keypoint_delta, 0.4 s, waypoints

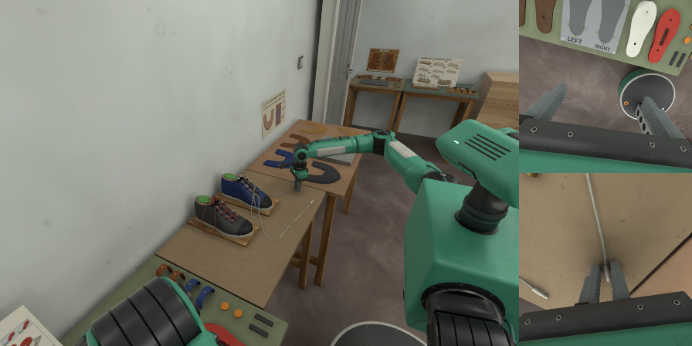R 179 801 1092, -1 100 -1, -31 0 95, 16. L -102 449 118, 0 100 0, 40 0 91, 110. Base. Camera 817, -1 54 84, 100 2 0

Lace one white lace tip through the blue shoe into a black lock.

R489504497 L500500500 B500500500
